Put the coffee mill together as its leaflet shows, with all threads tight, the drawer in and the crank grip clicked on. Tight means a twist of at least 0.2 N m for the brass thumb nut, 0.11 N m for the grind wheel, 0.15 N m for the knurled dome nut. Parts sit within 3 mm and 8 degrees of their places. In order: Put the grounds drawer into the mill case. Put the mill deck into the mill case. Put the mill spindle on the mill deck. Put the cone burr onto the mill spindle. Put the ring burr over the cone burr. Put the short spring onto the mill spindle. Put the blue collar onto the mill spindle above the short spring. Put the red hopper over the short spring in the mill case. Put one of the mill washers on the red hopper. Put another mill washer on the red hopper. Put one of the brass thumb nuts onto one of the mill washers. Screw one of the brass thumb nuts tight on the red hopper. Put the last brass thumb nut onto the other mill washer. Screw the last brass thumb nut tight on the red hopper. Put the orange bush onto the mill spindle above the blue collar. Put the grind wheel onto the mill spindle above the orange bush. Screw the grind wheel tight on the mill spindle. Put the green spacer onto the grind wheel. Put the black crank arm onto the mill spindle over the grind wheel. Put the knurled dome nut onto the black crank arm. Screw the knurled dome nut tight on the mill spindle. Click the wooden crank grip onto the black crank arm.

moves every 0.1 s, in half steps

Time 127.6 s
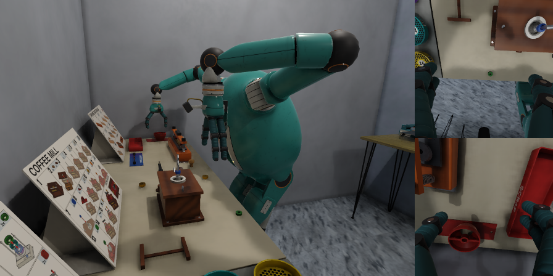C513 R418577648499600499412498453106t500438645i512561646m488561647e487490660 L503548418500600500472500596126t500575645i512426647m488426647e577482405

R497504621500520498500
R497506614500518498500
R498518602502516500500
R497532582502512500500
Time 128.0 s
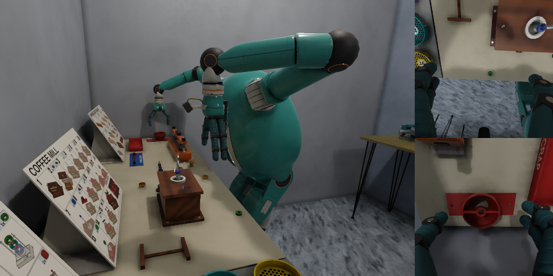C513 R417579673500600499406499465106t500438645i512561646m488561647e486492660 L503548418500600500472500596126t500575645i512426647m488426647e577482405

R497540547
R500540516500502500500
R500524502
hold
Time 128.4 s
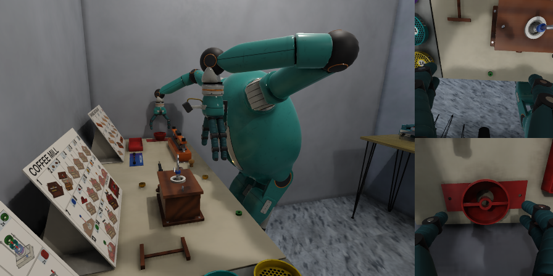C513 R417587679500600499405499468106t500438645i512561646m488561647e482496660 L503548418500600500472500596126t500575645i512426647m488426647e577482405

hold
R500500498
hold
R499512498
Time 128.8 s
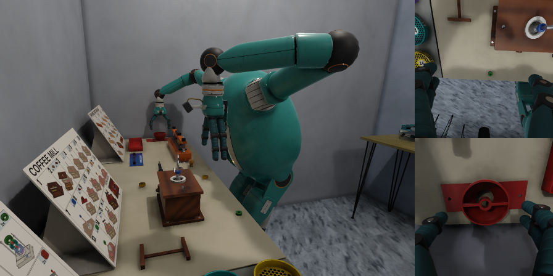C513 R417587679500600499405499468106t500438645i512561646m488561647e482496660 L503548418500600500472500596126t500575645i512426647m488426647e577482405

R497536497502502500500
R497550497
R499548498
R500534498
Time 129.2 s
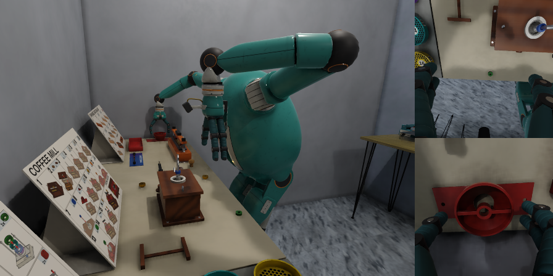C513 R416596679500600500405500469106t500438645i512561646m488561647e479500659 L503548418500600500472500596126t500575645i512426647m488426647e577482405

hold
R500502500
hold
hold
Rt500506500i500495500m500496500
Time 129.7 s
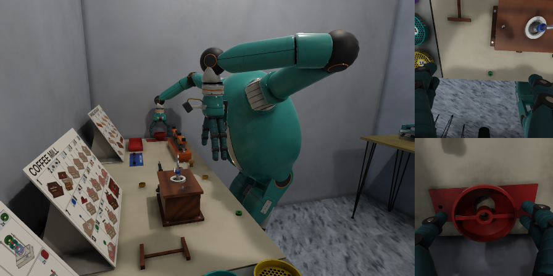C513 R417598679500600500405499469106t500438645i512561646m488561647e479501659 L503548418500600500472500596126t500575645i512426647m488426647e577482405

hold
Ri500495500m500496500
Ri500494500m500496500
Ri500494500m500495500
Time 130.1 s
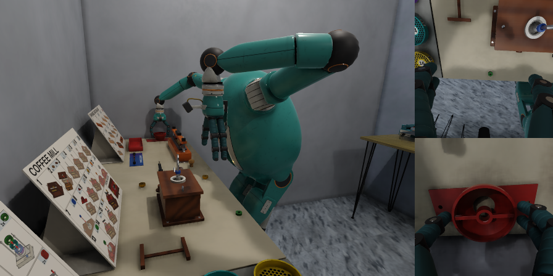C513 R417598679500600500405499469094t500444645i512554646m488556647e479501659 L503548418500600500472500596126t500575645i512426647m488426647e577482405

Rt500502500i500494500m500495500
Rt500503500i500494500m500495500
Rt500503500i500494500m500495500
Rt500503500i500499500m500495500
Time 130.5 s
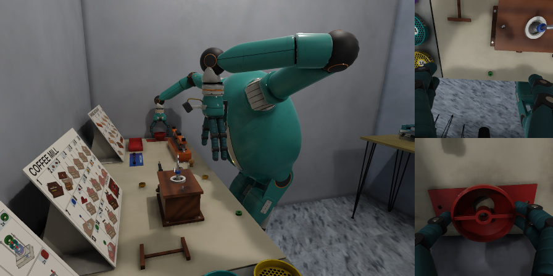C513 R417598679499600500405499469086t500446645i512549646m488550647e479501659 L503548418500600500472500596126t500575645i512426647m488426647e577482405

Rt500504500m500495500
Rt500502500i500497500m500498500
Rt500508500i500491500m500493500
Rt500515500i500486500m500488500
Rt500518500i500485500m500486500
R500484498t500519499i500484499m500485499
R498458491500498500500i500484499
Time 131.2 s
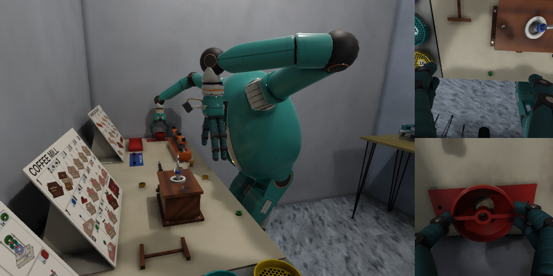C513 R417597678500600500405500469082t500448645i512547646m488548647e479501659 L503548418500600500472500596126t500575645i512426647m488426647e577482405

R492440465500492500500t500519499
R487442425500484500500
R482450395500478500500
R480458386500476500500
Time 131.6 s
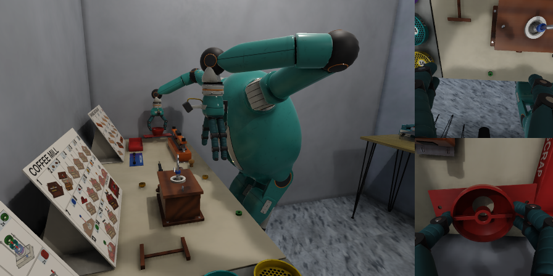C513 R414585664500600500409500459082t500448645i512547646m488547647e482495660 L503547418500600500472500596126t500575645i512426647m488426647e577482405

R479460382500474500500
R479462384498476500500
R479462382498476500500
R479462384500474500500
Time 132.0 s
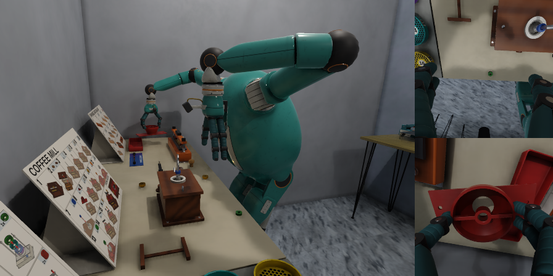C513 R410578642500600500417499445082t500448645i512547646m488547647e479495658 L503548418500600500472500596126t500575645i512426647m488426647e577482405

R482460380500474500500
R486460381500474500500e455508473
R492462383500474500500e452504468
R496460380498474500500e453506466
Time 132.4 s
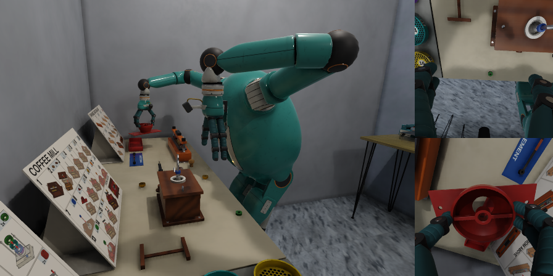C513 R407569613500600500431500427082t500448645i512547646m488547647e469497652 L503548418500600500472500596126t500575645i512426647m488426647e577482405

R504460382498472500500e452506461
R512458382500472500500e451504457
R518458385500472500500e452500453
R524460384498472500500e453500449
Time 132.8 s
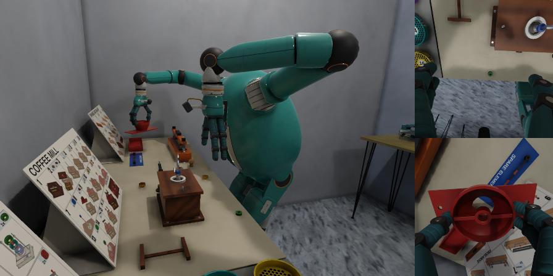C513 R409560587500600500448500415082t500448645i512547646m488547647e459498643 L503548418500600500472500596126t500575645i512426647m488426647e577482405

R528458383498472500500e452498443
R532456386500474500500e454494437
R534458387500472500500e453492429
R534458387498472500500e457488424
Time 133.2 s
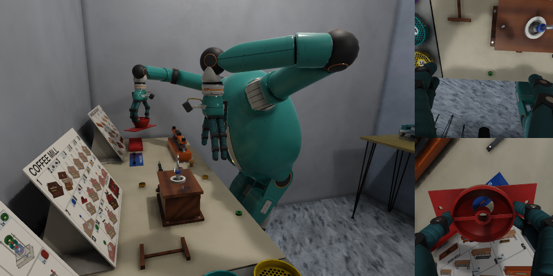C513 R415551562500600500467499406082t500448645i512547646m488547647e449497629 L503547418500600500472500596126t500575645i512426647m488426647e577482405

R533462391500474500500
R532460395500474500500
R528466410498478500500
R519476437498484500500
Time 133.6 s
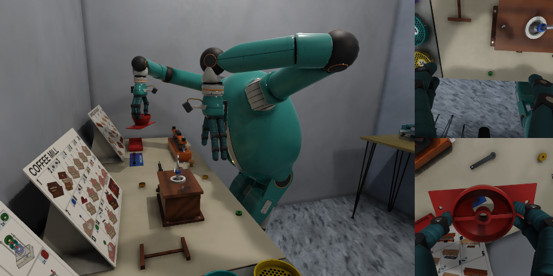C513 R422543540500600500485500401082t500448645i512547646m488547647e441495612 L503548418500600500472500596126t500575645i512426647m488426647e577482405

R511484462500490500500
hold
hold
R500498502
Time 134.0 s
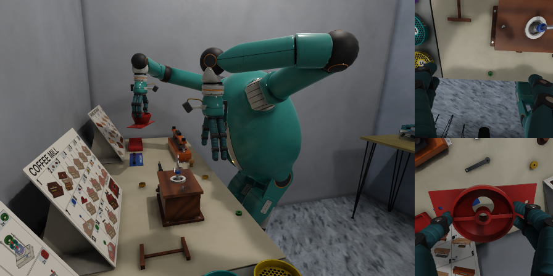C513 R424541535500600500490500401082t500448645i512547646m488547647e440494607 L503548418500600500472500596126t500575645i512426647m488426647e577482405

hold
B499502500
B498505500
B495510500
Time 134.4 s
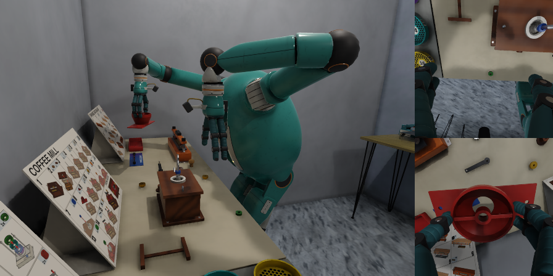C513 R424542534500600499490499401082t500448645i512547646m488547647e441494607 L503547418500600500472500596126t500575645i512426647m488426647e577482404

B492515500
B489520500
B487524500
B485528500
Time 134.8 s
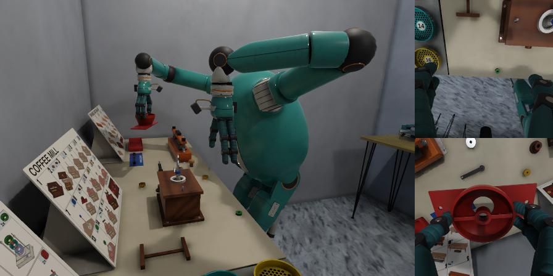C513 R431541528500600499490499401082t500448645i512547646m488547647e447494600 L510547411500600500472500596126t500575645i512426647m488426647e584482397

B484531500
B483533500
B481535500
B480536500
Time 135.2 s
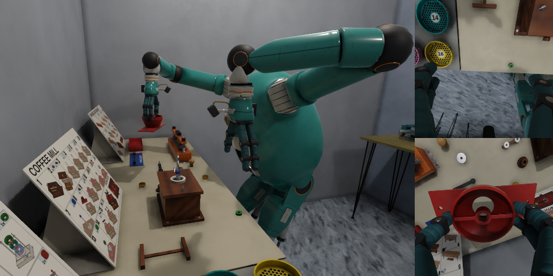C513 R442542516500600499490499401082t500448645i512547646m488547647e458494589 L521548399500600500472500596126t500575645i512426647m488426647e595482386

B480536500
B481536500
B482535500
B483533500
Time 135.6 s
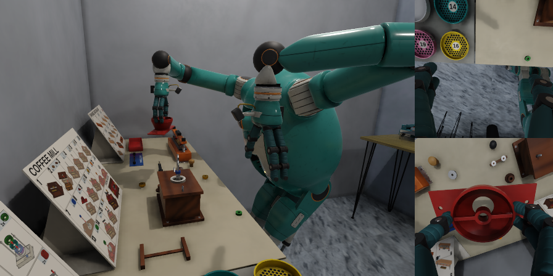C513 R455541503500600500490500401082t500448645i512547646m488547647e471494576 L534548386500600500472500596126t500575645i512426647m488426647e608482373

R500498500 B484530500
B485527500
B487524500
B490520500
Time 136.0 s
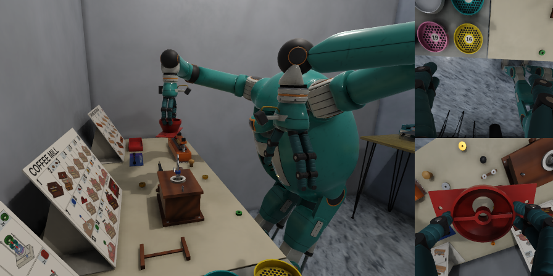C513 R465541493500600500490500401082t500448645i512547646m488547647e481494566 L544548376500600500472500596126t500575645i512426647m488426647e617482363

B492515500
B495510500
hold
hold
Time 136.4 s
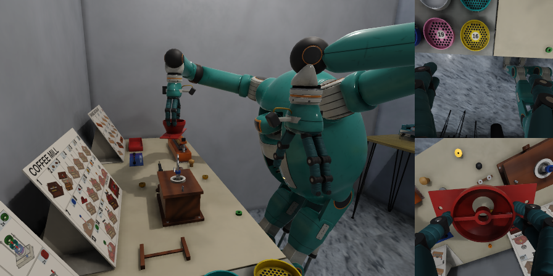C513 R468541489500600500490500401082t500448645i512547646m488547647e484494562 L547548372500600500472500596126t500575645i512426647m488426647e621482359

hold
hold
hold
R506496468500492500500
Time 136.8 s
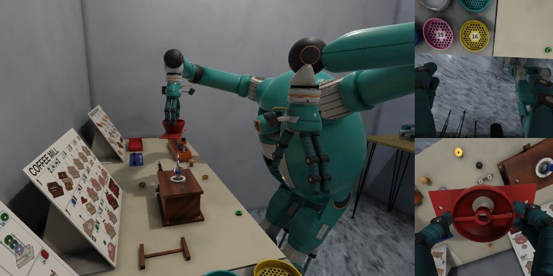C513 R468541489500600500490500401082t500448645i512547646m488547647e484494562 L547548373500600500472500596126t500575645i512426647m488426647e621482359

R505496435500484500500
R509494405500478500500
R511492387500474500500
R513490378500472500500
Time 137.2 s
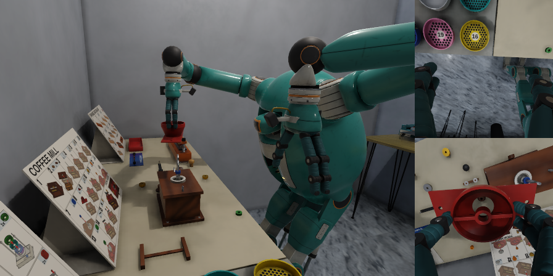C513 R470540471501600500505500400082t500448645i512547646m488547647e482495544 L547548373500600500472500596126t500575645i512426647m488426647e621482359

R513494378500470500500e511492379
R512502382500472502500e520494383
R511512396500476502500e525502397
R506526434498484500500
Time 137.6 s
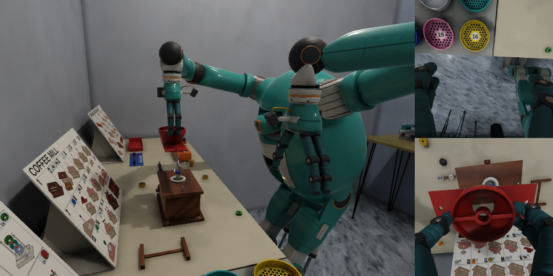C513 R473541445501600500526500403082t500448645i512547646m488547647e485494518 L547547373500600500472500596126t500575645i512426647m488426647e621482359

R502536476
R499526498
R500508500500500502500
hold
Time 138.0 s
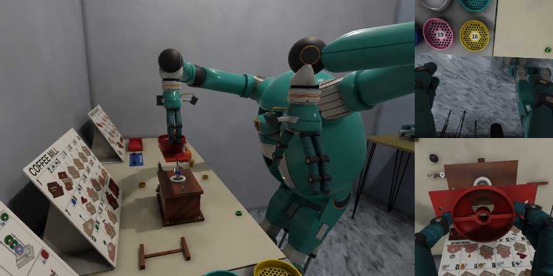C513 R473547442501600500528499404082t500448645i512547646m488547647e486497515 L547547373500600500472500596126t500575645i512426647m488426647e621482359

hold
R515506506
R528518511501502502500
R525534508
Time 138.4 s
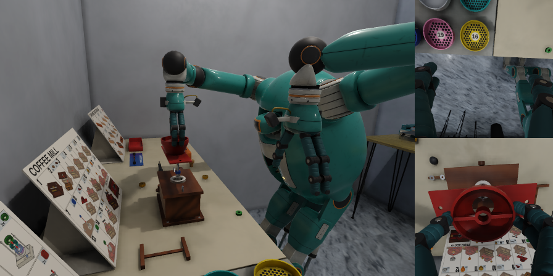C513 R476549443500600500528500404082t500448645i512547646m488547647e485498517 L547548373500600500472500596126t500575645i512426647m488426647e621482359

R512544503500502500500
R504544501
R500536500
R500532500
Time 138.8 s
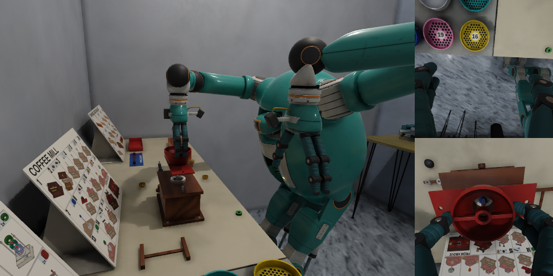C513 R477558443500600500527500404082t500448645i512547646m488547647e484504518 L547548373500600500472500596126t500575645i512426647m488426647e621482359

R500534500e498512501
R500534500
R500530500
R500516500
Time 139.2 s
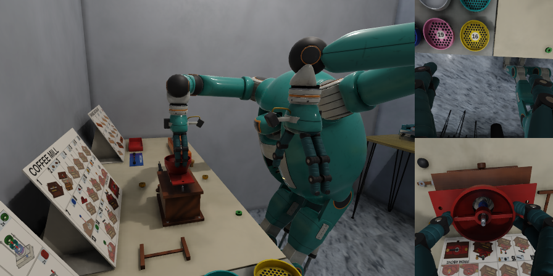C513 R477566443500600500527500404082t500448645i512547646m488547647e484507518 L547548373500600500472500596126t500575645i512426647m488426647e621483359

hold
hold
hold
hold
R500504500
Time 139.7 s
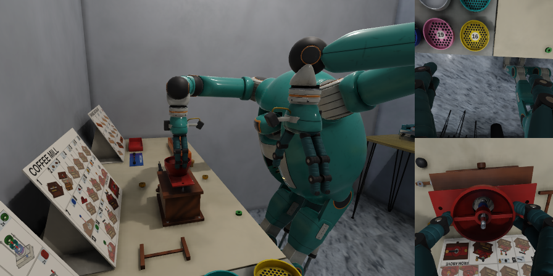C513 R477566443500600500527500404082t500448645i512547646m488547647e484507518 L547548373500600500472500596126t500575645i512426647m488426647e621483359

R500510500500502500500
R502512500
R502510500
hold
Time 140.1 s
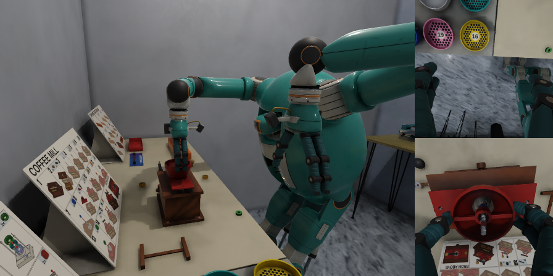C513 R477569443500600500526500404082t500448645i512547646m488547647e484509518 L547548373500600500472500596126t500575645i512426647m488426647e621483359

R500500500
hold
hold
R500510498
R501520496
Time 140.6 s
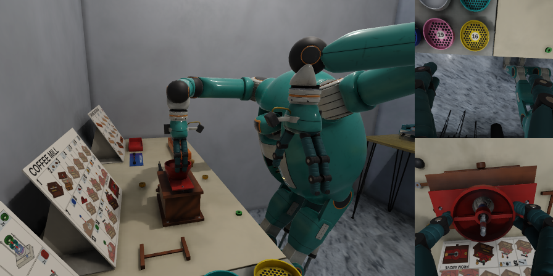C513 R477570443500600500526500404082t500448645i512547646m488547647e484509518 L547548373500600500472500596126t500575645i512426647m488426647e621483359

hold
R500502498
hold
hold
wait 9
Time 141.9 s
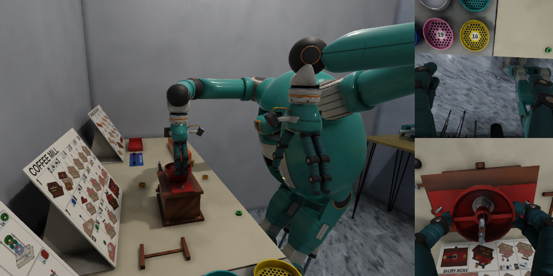C513 R478572443500600500526500404082t500448645i512546646m488547646e484511517 L547548373500600500472500596126t500575645i512426647m488426647e621483359

R500500500t500510500i500493500m500493500 L484506523500510500500t500492500i500509500m500509500
Rt500501500i500500501m500500501 L467512552500520500500t500488500i500512500m500512500
R500498500t500499500i500502500m500502500 L451518576498528500500t500489500i500511500m500511500
R500492500t500498500i500503500m500503500 L441520591498534500500t500492500i500511500m500511500
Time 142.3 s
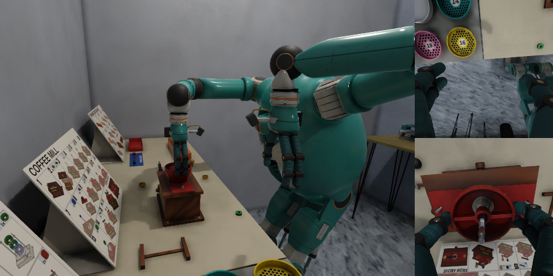C513 R478572443500600500526500404086t500446645i512548647m488549647e484511518 L539550385500600499489501599107t500563646i512439647m488439647e610486355

R501470502t500497500i500503500m500503500 L435524599500538500500t500493500i500511500m500511500
R502446511t500493500i500508500m500507500 L434524601500538500500t500494500i500511500m500511500e357542488
R505428540t500492500i500512500m500511500 L434522603500538502500t500494500i500511500m500511500
R509428574 L434522603500538502500t500493499i500511496m500511496
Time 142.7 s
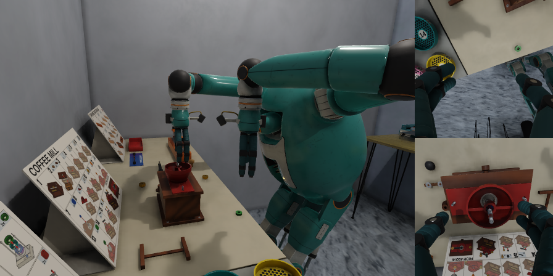C513 R478559449500600500526500404102t500438645i512558647m488558647e483505522 L525555407500600499518501598085t500555646i512453647m488453647e579495352

R510450601t500498500e485468597 L436524604500538500500t500492500i500511492m500511492
R513476616e491476615 L434522601500538502500t500492500i500513485m500513485
R515488623e497490621 L434522601500538502500t500491496i500511487m500511487
R517492626e508494621 L436522602500540502500t500491492i500510492m500510492e387524575
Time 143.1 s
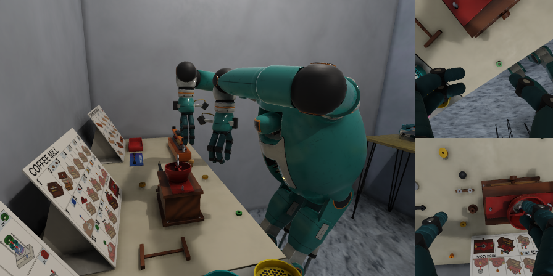C513 R481553474500600500526500404106t500438645i512561647m488561647e481500546 L510561430499600498545502589057t500544644i512469632m488469632e549504362

R517496626 L436524602500540502500t500491490i500510498m500510498e400522581
R515492625 L434520601500538502500t500488488i500505500m500505500e411520587
R515494625 L436524602500538502500t500490491i500505500m500505500e420520592
R515492625502500500500 L436524604500538502500t500492495
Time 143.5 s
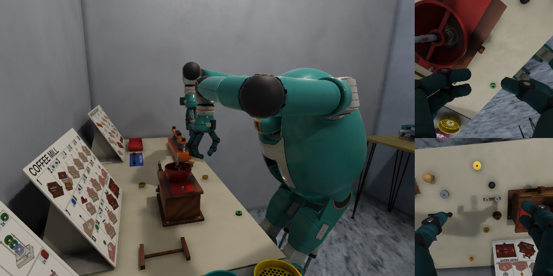C513 R484552501500600500526500404106t500438645i512561647m488561647e487498573 L496566452498600498569503572036t500530630i512477631m488477631e529508382

R515492625 L434522601500538502500t500494499
R515490623 L434522601500538502500t500495500
R515492623 L435524599501538502500t500495500
R515492623 L438528596501538502500t500497500
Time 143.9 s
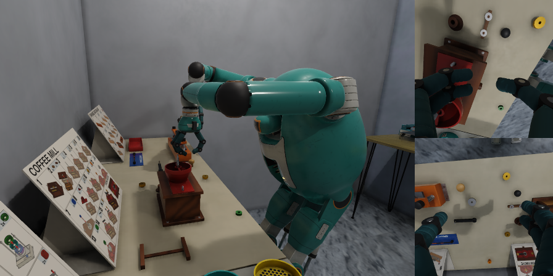C513 R488550528499600500526500404106t500438645i512561647m488561647e505494598 L482571474497600498587503549029t500524630i512478631m488478631e517512405

R515492623 L444540585501534504500
R515492623 L453552573499528504500
R514490619 L464562553500520502500
R514490611 L475568537501514502500
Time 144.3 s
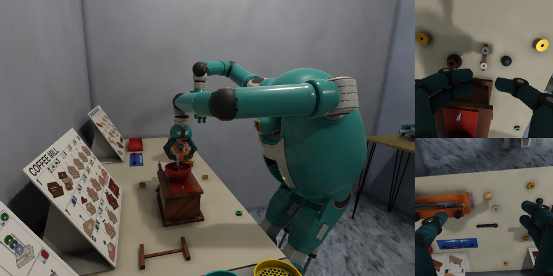C513 R490548552500600499526500403106t500438645i512561647m488561647e533486614 L474581488496600498594504533028t500523630i512478631m488478631e513517424

R511494583e586480519 L483568520501508502500
R507496557 L489566510502504500500
R501498529 L495558505502502500500
L500546502
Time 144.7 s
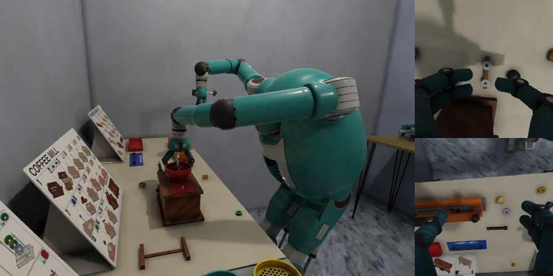C513 R492547565500600499526499404106t500438645i512561647m488561647e547483617 L471595491496600499596504529028t500523630i512478631m488478631e514525430

R500500500 L500526500
hold
hold
hold
L502524500
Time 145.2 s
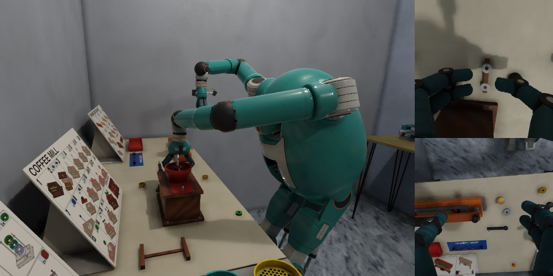C513 R492547565500600500526500403106t500438645i512561647m488561647e546483617 L471598492495600499596505529028t500523630i512478631m488478631e514527430

L501546502
L503552503
L501540502
L500524502
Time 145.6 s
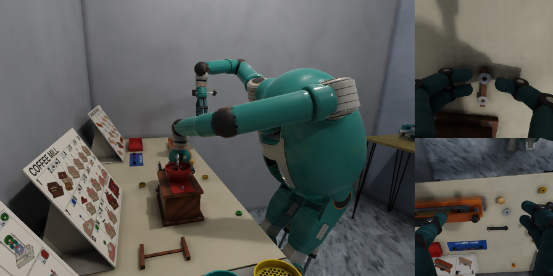C513 R492547565500600500526500403106t500438645i512561647m488561647e546483617 L471608492496600499596505529028t500523630i512478631m488478631e515532432

hold
hold
hold
L502498499
hold
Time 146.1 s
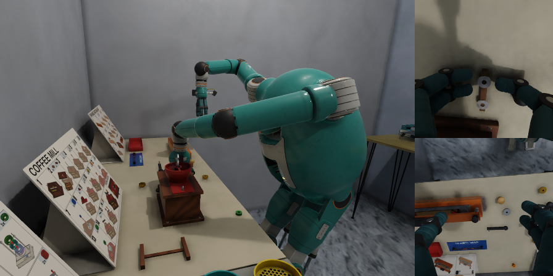C513 R492547565500600500526500403106t500438645i512561647m488561647e546483617 L472609492495600499596505529028t500523630i512478631m488478631e515532432

hold
hold
Lt500496500i500505500m500505500
hold
Lt500496500i500505500m500505500
